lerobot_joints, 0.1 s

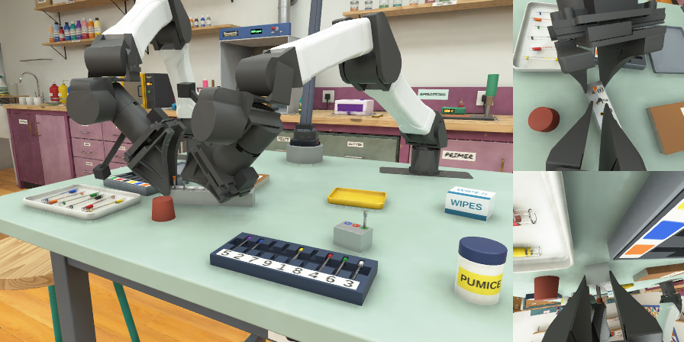R joints 8 31 91 58 46 -91, 439 -162 23, -10 69 -71, -99 -15 -1, 30. L joints 31 60 48 60 45 105, 446 -112 58, -25 -67 -70, -94 35 -1, 16. Camera 997 200 205, -92 -32 -23, -32 95 -1
{"right_j1.pos": 7.5, "right_j2.pos": 31.2, "right_j3.pos": 91.3, "right_j4.pos": 58.2, "right_j5.pos": 45.6, "right_j6.pos": -91.5, "right_grip.pos": 40, "left_j1.pos": 31.5, "left_j2.pos": 59.8, "left_j3.pos": 48.5, "left_j4.pos": 60.4, "left_j5.pos": 45.4, "left_j6.pos": 105.4, "left_grip.pos": 21}

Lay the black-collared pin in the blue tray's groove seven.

{"right_j1.pos": 7.5, "right_j2.pos": 31.2, "right_j3.pos": 91.3, "right_j4.pos": 58.2, "right_j5.pos": 45.6, "right_j6.pos": -91.5, "right_grip.pos": 26, "left_j1.pos": 32.1, "left_j2.pos": 61.2, "left_j3.pos": 47.9, "left_j4.pos": 59.5, "left_j5.pos": 45.4, "left_j6.pos": 106.2, "left_grip.pos": 21}
